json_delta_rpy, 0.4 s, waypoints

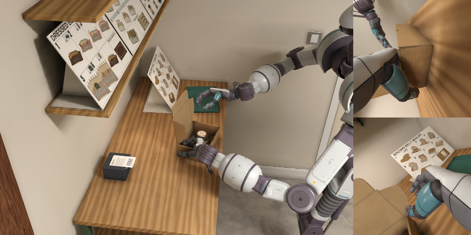R 658 -319 987, 74 50 -44, 56 -83 -1, 43, tips 22 26 153, 30 90 155, 6 90 154. L 749 -31 891, 78 -37 -50, 41 91 -4, 40, tips 22 -28 153, 29 -88 154, 6 -88 154. Base. Camera 699 1495 2149, 5 -82 -57, -100 -5 0

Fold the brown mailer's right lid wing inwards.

{"right": {"position": {"x": 28.2, "y": -4.2, "z": -5.5}, "rotation": {"roll": 3.8, "pitch": -6.1, "yaw": 1.2}, "thumb": {"thumb_x": 0.0, "thumb_y": -0.3, "thumb_z": 0.3}, "index": {"index_x": 0.0, "index_y": 0.1, "index_z": 0.3}, "middle": {"middle_x": 0.0, "middle_y": -0.7, "middle_z": -0.4}}, "left": {"position": {"x": 5.5, "y": -2.4, "z": -3.8}, "rotation": {"roll": 0.0, "pitch": 0.0, "yaw": 0.1}, "thumb": {"thumb_x": -0.1, "thumb_y": 0.2, "thumb_z": 0.0}, "index": {"index_x": 0.0, "index_y": -0.1, "index_z": 0.0}, "middle": {"middle_x": 0.0, "middle_y": -0.2, "middle_z": 0.1}}, "base": {"forward": -0.1, "left": 0.0, "turn_left": 0.0}}
